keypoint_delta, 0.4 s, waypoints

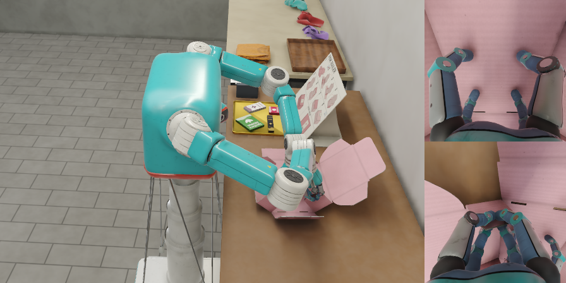R 388 1098 1276, 31 95 1, -69 22 69, 3, tips 0 -8 123, 8 0 123, 0 8 123, -8 0 123. L 315 1159 1382, -1 100 -1, 69 2 72, 84, tips 0 49 123, 50 0 123, 0 -49 123, -49 0 123. Base. Camera 1174, 1 56 83, 100 -2 0

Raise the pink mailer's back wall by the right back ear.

R460514500506498503512497497t500511494i484500490m500484491r516500491 L499515502497500496504500502t500500501i486500501m500500500r502500501 B500500500
